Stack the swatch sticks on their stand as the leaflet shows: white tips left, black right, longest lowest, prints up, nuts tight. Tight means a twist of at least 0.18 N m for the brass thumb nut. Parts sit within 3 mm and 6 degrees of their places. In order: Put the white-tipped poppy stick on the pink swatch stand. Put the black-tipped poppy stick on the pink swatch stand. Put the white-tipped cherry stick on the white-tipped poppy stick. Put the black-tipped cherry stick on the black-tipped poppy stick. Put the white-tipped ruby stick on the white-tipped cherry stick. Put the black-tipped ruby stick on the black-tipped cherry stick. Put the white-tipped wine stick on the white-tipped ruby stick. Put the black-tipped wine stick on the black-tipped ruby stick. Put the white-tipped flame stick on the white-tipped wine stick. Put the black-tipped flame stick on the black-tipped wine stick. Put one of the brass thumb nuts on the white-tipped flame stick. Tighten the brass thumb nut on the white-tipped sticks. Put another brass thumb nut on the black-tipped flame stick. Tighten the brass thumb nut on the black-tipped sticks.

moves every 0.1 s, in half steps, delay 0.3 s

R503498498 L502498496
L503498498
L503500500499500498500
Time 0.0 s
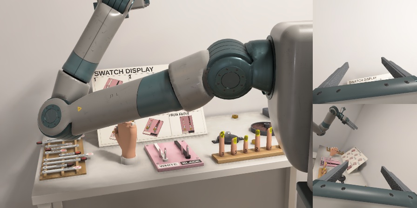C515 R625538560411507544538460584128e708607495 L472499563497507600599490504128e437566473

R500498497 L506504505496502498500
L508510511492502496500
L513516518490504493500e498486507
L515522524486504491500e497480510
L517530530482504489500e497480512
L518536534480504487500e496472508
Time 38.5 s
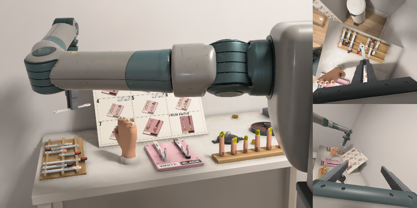C515 R625538560410507544538460584128e707607495 L425582554499600501431498572011e432535473

L633478434499456496500
L636486442499456496500
L640494451499456496500
L642504460498456497500
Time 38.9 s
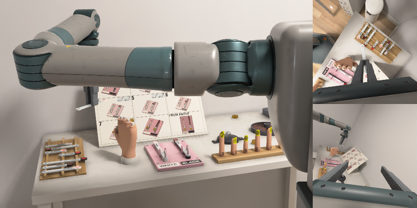C515 R625538560410507544538460584128e707607495 L446576541498600501414498552011e430529461

L641518472498456497500
L638534485498456497500
L632556500499456498500
Re498500501 L620574511499456498500e522544591
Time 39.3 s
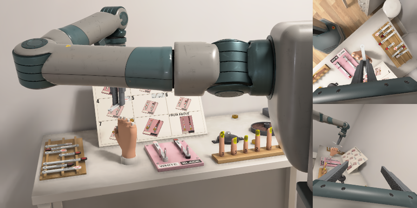C515 R625538560411507544538460584128e707607495 L468576534499600501404499528011e430529460

L598596522500456497500
L575608527500456497500
R502498496 L549610523502460499500
L529600516502466499500
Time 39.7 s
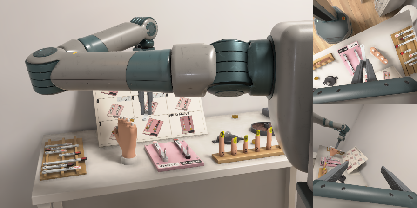C515 R625538560411507544538460584128e707607496 L489586535499600499400499503011e432535474

L513576508502478499500
L507552502
L503528500
hold
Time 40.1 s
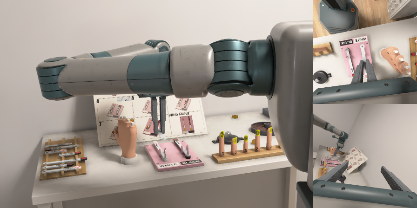C515 R625538560411507544538460584128e707607496 L497604539500600499402499480011e435542482

L502502499
hold
hold
hold
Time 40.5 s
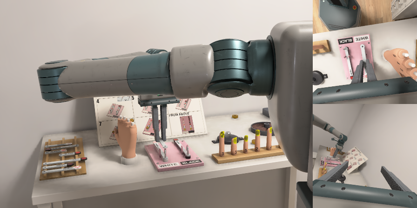C515 R625538560411507544538460584128e707607495 L498609539500600499403500477011e435543482

hold
L500498500
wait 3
L500502500
L500504500
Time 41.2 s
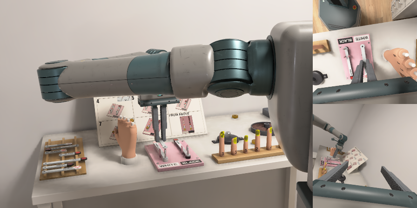C515 R625538560411507544538460584128e707607495 L497609539500600499403500478011e435543482

L500506500
L502506499
L502506499
L502506499
L502514499
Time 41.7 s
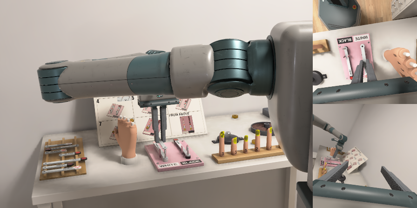C515 R625538560411507544538460584128e707607495 L497610540500600499403500478011e435544482

L500520497
L500528497501498502500
L500528497
L503522498
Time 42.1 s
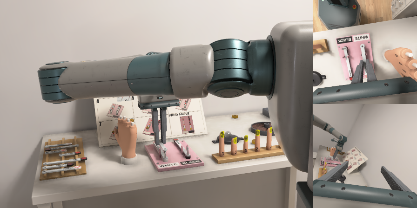C515 R625538560411507544538460584128e707607495 L497612540500600499403500478011e435544482

L502514499500500500500
L502506499
hold
hold
